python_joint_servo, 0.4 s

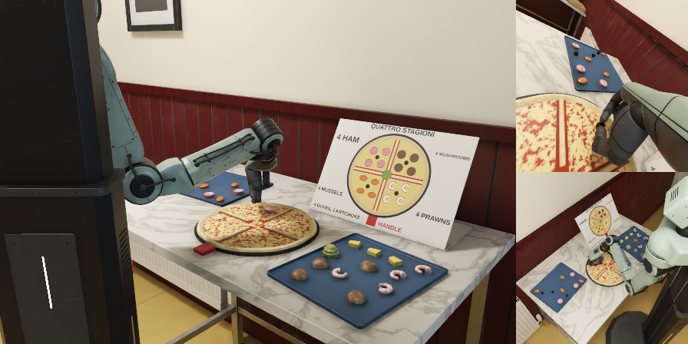R joints 67 10 101 37 -98 -68, 369 -365 904, 1 0 -100, 99 17 1, 4, tips 22 38 129, 24 68 131, 8 54 76, -14 51 68. Torso joints 730. Base. Camera -917 -423 1390, 96 4 -29, 3 -100 -1
arm.servo_j([1.173, 0.166, 1.760, 0.640, -1.712, -1.178])
arm.gripper.move(0.004)
arm.move_thumb(0.022, 0.038, 0.129)
arm.move_index(0.024, 0.068, 0.131)
arm.move_middle(0.008, 0.054, 0.076)
arm.move_ring(-0.014, 0.051, 0.068)
torso.move(0.730)
base.move(0.000, 0.000, 0.000)

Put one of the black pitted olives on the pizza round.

arm.servo_j([1.202, 0.149, 1.715, 0.633, -1.674, -1.226])
arm.gripper.move(0.000)
arm.move_thumb(0.023, 0.046, 0.126)
arm.move_index(0.025, 0.061, 0.128)
arm.move_ring(-0.013, 0.051, 0.068)
